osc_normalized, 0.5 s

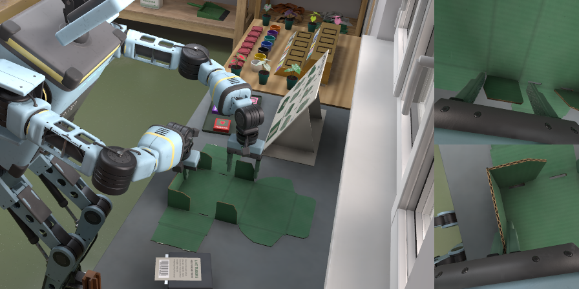R 462 36 22, 2 34 -94, 100 -2 2, 3. L 641 106 39, 0 0 -100, -100 5 0, 80. Base. Camera 862 -1343 1108, -18 81 -55, 96 26 8

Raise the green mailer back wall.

[0.000, 0.000, 0.000, 0.000, 0.000, 0.000, 0.99, -0.142, 0.009, 0.204, 0.000, 0.000, 0.000, -0.46, 0.000, 0.000, 0.000]
